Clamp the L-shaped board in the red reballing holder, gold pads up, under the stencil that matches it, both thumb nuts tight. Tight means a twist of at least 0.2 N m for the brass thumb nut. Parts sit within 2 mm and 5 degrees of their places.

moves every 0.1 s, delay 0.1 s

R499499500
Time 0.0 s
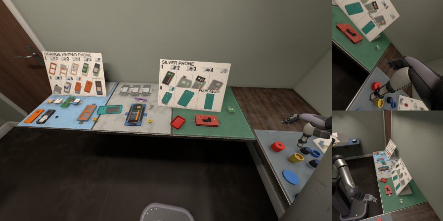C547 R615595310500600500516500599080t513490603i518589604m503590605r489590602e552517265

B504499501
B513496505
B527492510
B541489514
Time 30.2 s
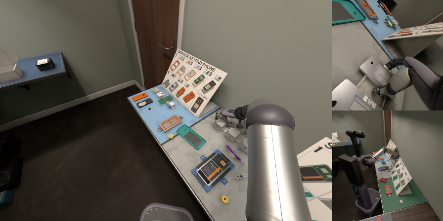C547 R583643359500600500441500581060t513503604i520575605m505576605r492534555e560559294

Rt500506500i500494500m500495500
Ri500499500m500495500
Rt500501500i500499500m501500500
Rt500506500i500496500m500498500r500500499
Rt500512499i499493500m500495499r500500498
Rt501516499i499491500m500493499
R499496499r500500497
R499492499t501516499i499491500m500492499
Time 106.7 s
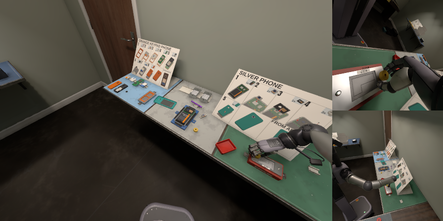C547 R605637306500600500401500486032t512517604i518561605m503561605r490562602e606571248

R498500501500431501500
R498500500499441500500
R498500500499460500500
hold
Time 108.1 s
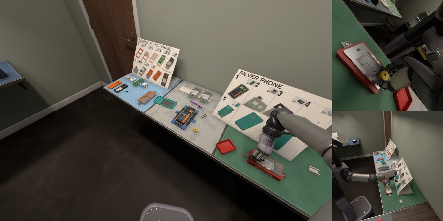C547 R605637306500600500443499418023t513521604i518558605m504557605r490558602e601569261

Rt500503500i500496500m500495500r500495500
Rt500503500i500501500m500495500r500495500
Rt500499500i500499500m500499500r500495500
Rt501506499i500496499m500498499
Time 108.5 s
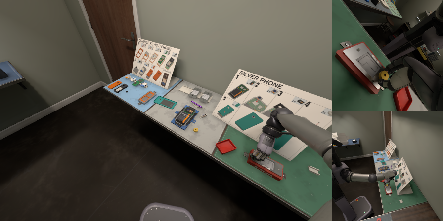C547 R605637306500600500443499418020t513523604i518557605m503554606r490552602e601569261

Rt501513496i500492498m500497498
Rt501512497m500496498
R500499500500507500500t501512497i500492498m500495498r500499500
R500499500500521500500i499491498e504504491
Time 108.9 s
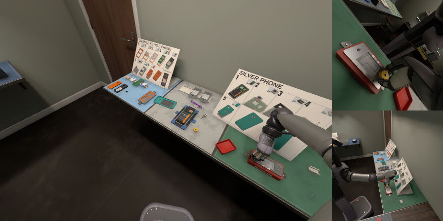C547 R605637306500600500443499418017t513525604i518556605m503554605r490550602e601569260

R500499499500538500500
R500499499500555499500t502512496
R500499499500566499500
R500499499500572500500t502514495i500490497m501494498
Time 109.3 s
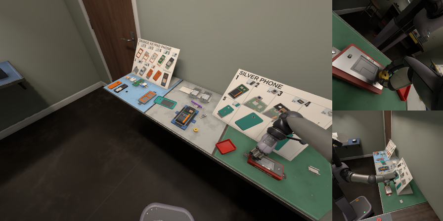C547 R605638306500600500412500453017t512525604i517556605m503553605r490549602e604570254

R500499499501575500500t502516495i500489497
R500499499501576501500
R500499499501577501500
R500499499501577501500t503515495i499488496
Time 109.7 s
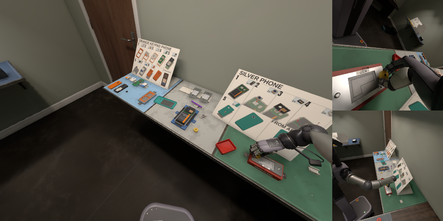C547 R605638306501600499404501528016t512526604i518556606m504554605r490549602e609574235

R499499500501576501500e496531431
R499499500501575501500
R499499500502572500500
R499499500502569500500
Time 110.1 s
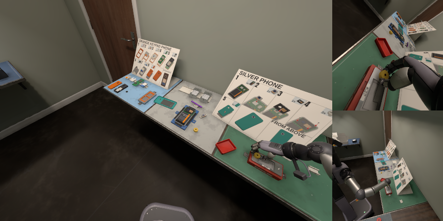C547 R605638306500600498452502588016t512526604i518556605m504554605r490549602e607582216

R499498500502566499500
R499499500502565500500
R499499500502566499500e499504498
R499499501502568499500
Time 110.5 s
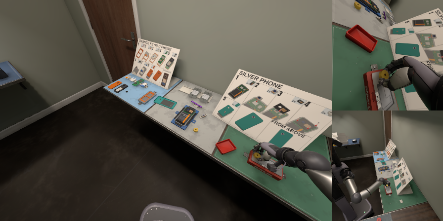C547 R605638306499600498518502598016t512526604i518556605m504554605r490549602e605584210

R499498501502571499500
R499498501502574498500
R500498501501576498500
R500498501501577498500
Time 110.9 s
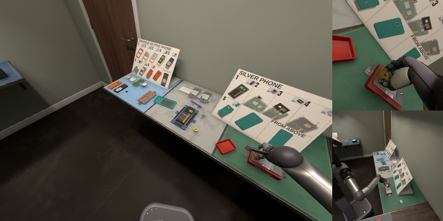C547 R604638306498600499580502560016t512525604i518555605m504553605r490549602e608580220

R500498501500577498500t504516495m500494498
R500498501500571497500
R499498500499563497500
R499498500499546498500t507518494i499491497
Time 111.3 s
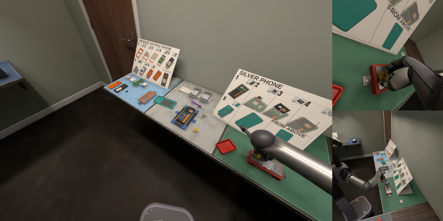C547 R605638306499600500599501489016t509524604i518554605m504553605r490549602e608571241

hold
R499498500500513499500t510518494
hold
Rt512518494
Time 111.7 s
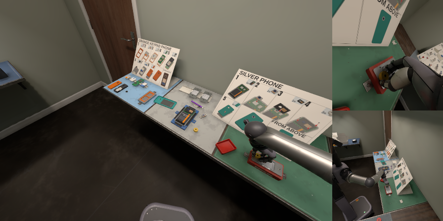C547 R604638306500600500594500466016t508524604i518554605m504554606r490549602e606569247

hold
Rt511516495i499492498
R499496500t505507498i499496499m500497499
R499493500t500499500i500501500m500501500
R499489500500501500500t500498500i500502500m500502500r500502500
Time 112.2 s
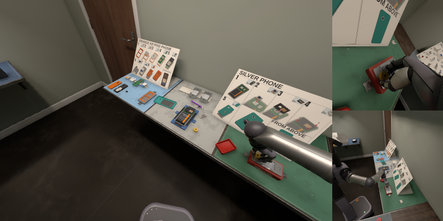C547 R604637306500600500594500466017t508524604i518554605m504554606r490549602e606569247

R499486500t500498500i500503500m500503500r500504500
R499488499500495500500t500497500i500504500m500504500r500505500
R499493499500488500500t502495500i500505500m500506500r500511500
R499497499500481500500t503495500
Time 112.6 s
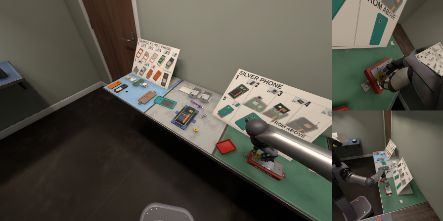C547 R605634306500600500594500467024t508521604i518558605m504558606r490553602e607569246

R499499499500477500500t504497500i499503500
R499499499500475500500r500503500
R499499500500475500500
R499499500500475500500m500500499
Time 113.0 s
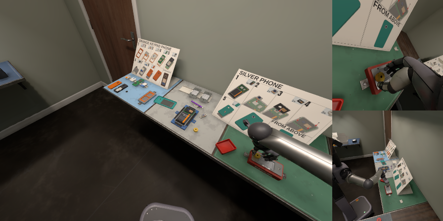C547 R604634306500600500599500490032t511517604i518561605m504562606r490562602e608571240

R499499500500475499500
R500499500500475499500t501500500
R499499500500474499500
R499499500500474500500
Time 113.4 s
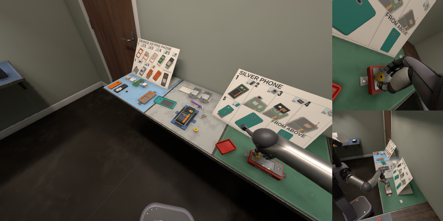C547 R605634306500600500599500516032t512517604i517561605m504562605r490562602e609574232

R499500499500475500500
R499501499500475500500
R500503500500475500500
R500505500500475500500
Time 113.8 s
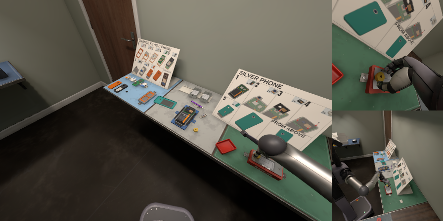C547 R605634306500600500591500541032t512517604i517561605m504562605r490562602e609578225

R500507500500475500500
R499508500500480500500
R499508500
R499506500
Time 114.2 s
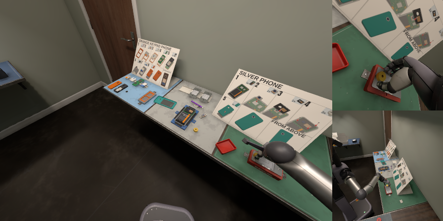C547 R605636306500600500578500562032t512517604i517561605m504562605r490562602e608582219

hold
hold
hold
hold
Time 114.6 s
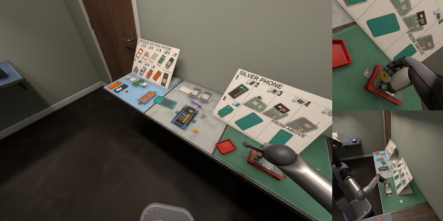C547 R605637306500600500576500565032t512517604i517561605m504562605r490562602e608582218

Rt500504500i500496500m500496500r500495500
hold
Ri500496500m500496500r500495500
Rt500503500i500496500m500496500r500494500
Ri500496500m500496500r500494500
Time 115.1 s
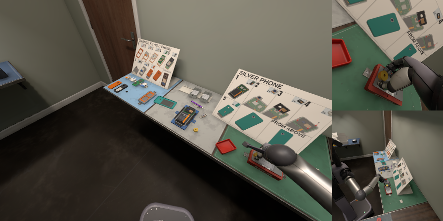C547 R605637306500600500576500565024t513521604i517557605m504558605r490557602e608582218

Rt500503500i500496500m500496500r500494500
Ri500501500m500496500r500494500
Rt500498500i500501500m500496500r500494500
Rm500496500r500494500
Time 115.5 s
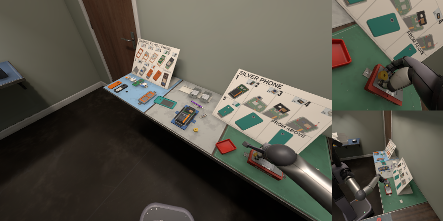C547 R605637306500600500576500565020t512522604i518556605m504553605r490549603e608582218

Rt501505499i500496499m500499499r500501500
Rt501514497i500492498m500498498
Rt502519495i500489497m500496498
R499499500500502500500
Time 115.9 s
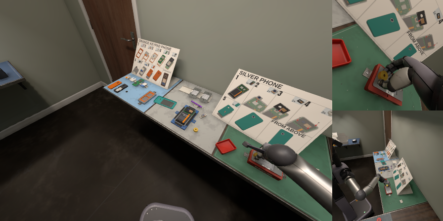C547 R605637306500600500576500565018t512523604i518555605m504553605r490549603e608582218

R499499501500508500500t502518494i499489497m500494498
R499499501500516500500t502519494i499488497
R499499501500521499500i499487496m500493497r500499500
R499499501500524499500t504520493
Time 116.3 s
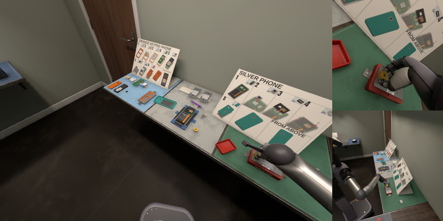C547 R605637306500600500582500558016t511524604i518554605m503552605r490549603e608580222

R499499501500525499500t506523492i499486495m500492497
R499499500500526500500t508526490i499485495m501491497
R499499500500526500500t509528488i499483494m501490496
R499499500500526500500t511528488
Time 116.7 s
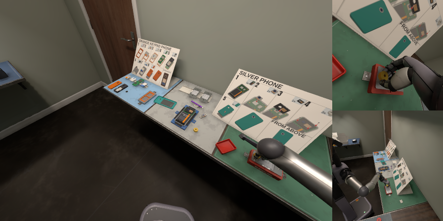C547 R604637306500600500594500535016t507525604i519553605m503553605r490549603e609576230

R499499501500526500500m500489495
R499499501500526500500t513527488i497484493e498489526
R499499501500526500500
R499499501500526500500t516527488i497484493m501490496
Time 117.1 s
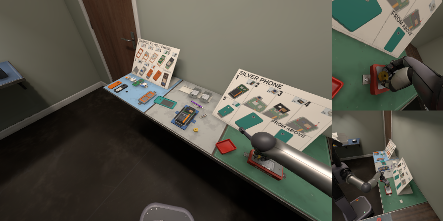C547 R604637306500600500600500509013t504526603i520553605m503552605r490548603e608572238

R499499501500526500500t518528488
R499499500500526500500
R499499501500526500500t520528488
R499499501500524500500
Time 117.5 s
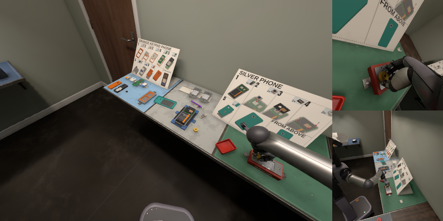C547 R604637306500600500599500483013t504526603i520552605m503552605r490548603e607570245

Rt521528486i497483493
R500499499499510500500t516529486i497484493
R500499499
Rm501487494
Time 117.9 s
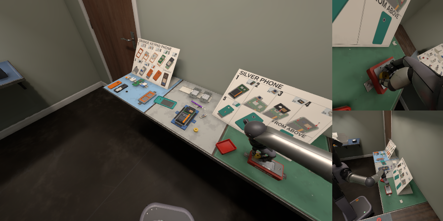C547 R605637307500600500594500467015t511525604i520552605m503554606r490548603e606568248

hold
hold
hold
R498495497t501515494i498491497m500491497
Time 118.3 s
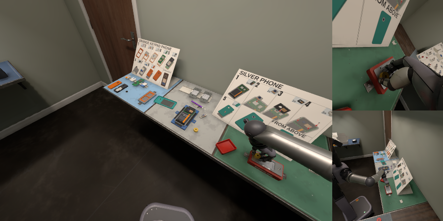C547 R605637307500600500594500465001t524537600i518549604m503553605r490548603e606568248

R495490498t491486507i501502501m500501501
R494485499t489478509i501505502m500506502r500501500
R495481500t490477507i502505500m500507501r500503500
R493479502500496500500t491480505i501505500m500506500r500504500
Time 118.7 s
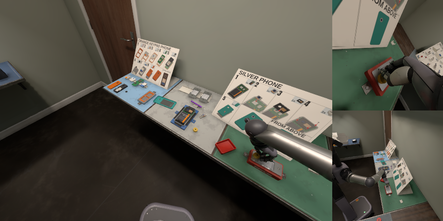C547 R605635307500600500594500465005t519535602i519552605m503554606r490549603e606568247

R489478506500491500500t495486501i501509500m500508500r500508500e501497496
R476482515500479500500t497489501i499510501m500508500r500512500e499497503
R463487523500467500500
R451493530500457500500t500496500r500509500
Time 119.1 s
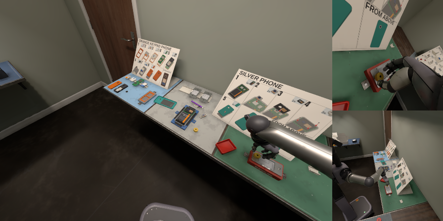C547 R601629309500600500597500476033t512517604i519562605m503563606r490559603e606567248

R444496534500451500500i499502500
R441498535500448500500
R439499536501447500500
R439499536501447500500
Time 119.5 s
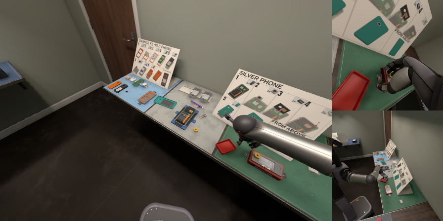C547 R585628319500600499597500525037t512514604i518564605m503565606r489565603e603564254

R439499536501447500500e490495521
R439499536500447500500
R439500536500447500500
R439500537500446500500
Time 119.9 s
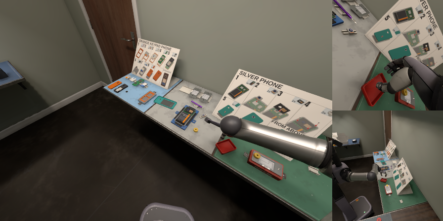C547 R567628330501600500569500572037t512514604i518565605m503565606r490565603e600562261

R440500536501447501500
R443503535501449501500
R449507531501454501500e484503524
R462512523501466501500
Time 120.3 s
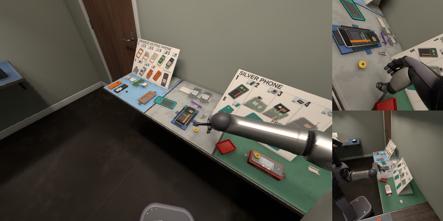C547 R550629341501600500521500598037t512514604i518565605m503565606r490565603e595560269

R476516514501479501500
R488516507
R495513503
R497508501
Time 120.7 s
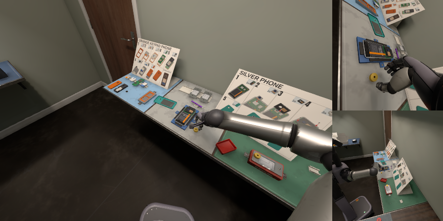C547 R542633345500600500498500600037t512514604i518565605m503565606r490565603e593562272

R498504500500499500500
hold
hold
hold
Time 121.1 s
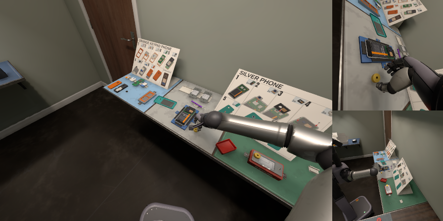C547 R542635346500600500497500600037t512514604i518565605m503565606r490565603e592563273

hold
R499504500
R499509500
R498516500
R498520499
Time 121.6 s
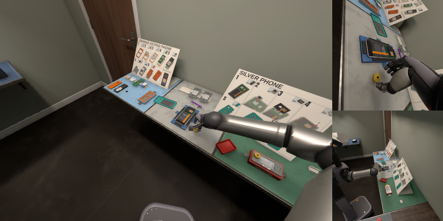C547 R542637346500600500497500600037t512514604i518565605m503565606r490565603e592564273

R498520499
R499517499
R499513500
R499509500
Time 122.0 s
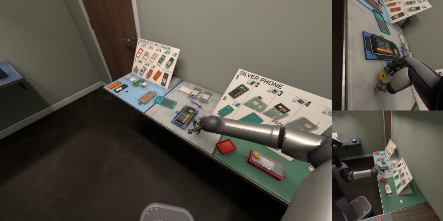C547 R542643346500600500497500600037t512514604i518565605m503565606r490565603e592566275

hold
hold
hold
hold
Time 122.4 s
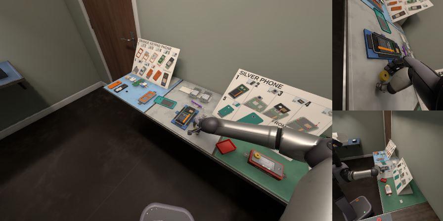C547 R541644346500600500497500600037t512514604i518565605m503565606r490565603e591567275

hold
Rt500505501i500495500m500494500r500494500
hold
Rt500505500i500495500m500494500r500494500
Rt500505500i500495500m500494500r500494500
Rt500505500i500495500m500494500r500494500
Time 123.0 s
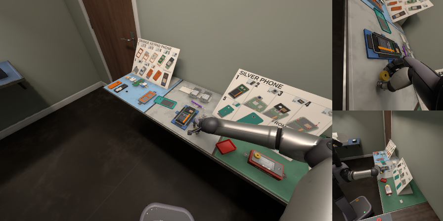C547 R541644346500600500497500600026t513520605i518559605m503558606r490558603e591567275

Ri500495500m500494500r500494500
Rt500505500i500495500m500494500r500494499
Rt500502499i500499499m500499499r500495500
Rt501507498i500497499m500498499
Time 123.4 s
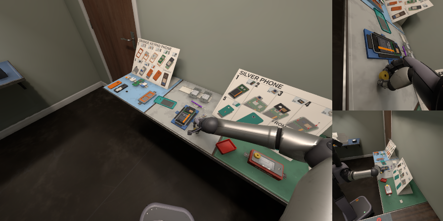C547 R541644346500600500497500600019t513522605i518555606m503553606r490551602e591567275

Rt501512496i500495498m501498498r500498500
R499496499t501514496i500493498m501496498
R499491499i499492498
R499484500t500511497m500495498r500499500
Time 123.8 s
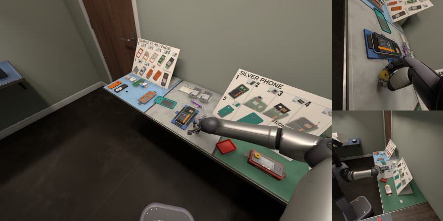C547 R541643346500600500497500600017t513524604i518555605m504553605r490549602e591567275

R499476500
R499472500
R499471500
R499477499
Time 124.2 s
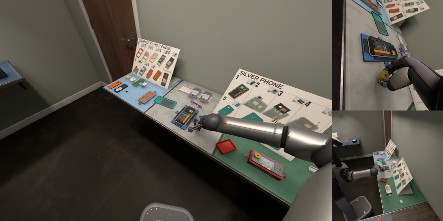C547 R542636346500600500497500600017t513524604i517555605m503553605r490548602e592563273

R499485499
Re502500498
hold
hold
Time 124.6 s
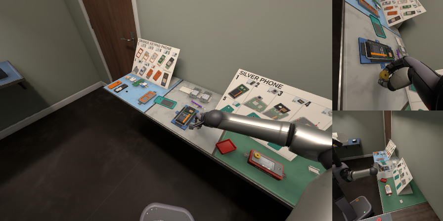C547 R542633346500600500497500600017t513524604i517555605m503553605r490548602e593562272

hold
hold
R502491497500497500500
R509484493500492500500
R524483484500481500500
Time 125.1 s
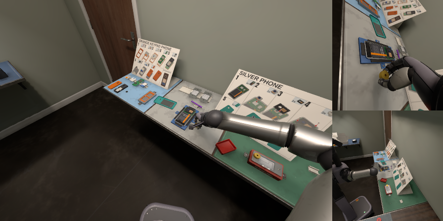C547 R542632345500600500495500600017t513524604i517555605m503553605r490548602e594562271

R538487474500469500500
R547492468500461500500
R550495467501458501500
R550497467501457501500
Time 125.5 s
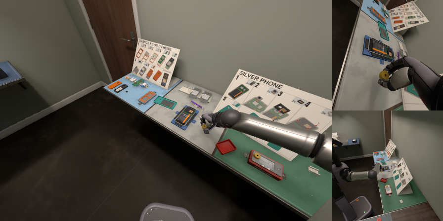C547 R553629338500600499466501594017t513524604i517555605m503553605r490548602e602563256

R551498466501456501500
R553499464500454501500
R557498462500451502500
R560498460500448502500
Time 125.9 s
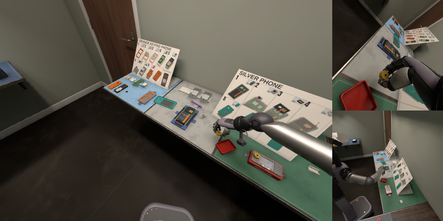C547 R569629328500600499429501570017t513524604i517555605m503553605r490548602e607569244

R562498458500445502500
R563498457500444502500
R564498456499444502500
R564498456499445501500
